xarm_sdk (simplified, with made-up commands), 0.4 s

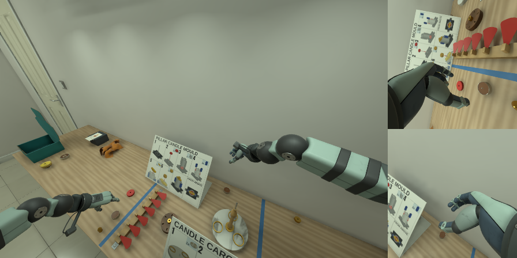R 593 -129 337, 16 51 -85, 96 -29 0, 39, tips 12 13 105, 20 65 105, 5 64 106, -8 34 56. L 455 440 117, 27 15 -95, -61 79 -5, 42, tips 13 -2 105, 13 -77 106, 5 -36 62, -8 -34 55. Base. Camera 144 9 748, 86 7 -51, 8 -100 0
right.set_servo_cartesian([593.1, -128.6, 336.7, 179.8, -32.1, 73.1])
right.set_gripper_position(407)
right.move_thumb(12.5, 13.4, 104.8)
right.move_index(20.2, 64.9, 105.2)
right.move_middle(4.8, 64.4, 105.6)
right.move_ring(-8.2, 33.8, 55.6)
left.set_servo_cartesian([454.7, 439.9, 116.9, -177.1, 17.6, -141.2])
left.set_gripper_position(448)
left.move_thumb(12.7, -1.5, 104.9)
left.move_index(12.8, -76.8, 105.8)
left.move_middle(4.9, -36.3, 62.3)
left.move_ring(-8.4, -34.0, 55.1)
base.move(0.0, 0.0, 0.0)

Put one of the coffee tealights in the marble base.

right.set_servo_cartesian([592.7, -127.7, 336.3, 179.7, -32.2, 73.2])
right.move_index(19.8, 65.4, 105.5)
right.move_middle(4.3, 64.5, 105.5)
right.move_ring(-8.2, 33.8, 55.7)
left.set_servo_cartesian([451.2, 452.4, 91.4, -179.6, 22.3, -149.4])
left.set_gripper_position(445)
left.move_thumb(12.7, -1.6, 104.9)
left.move_middle(4.9, -36.3, 62.2)
left.move_ring(-8.4, -34.4, 55.2)
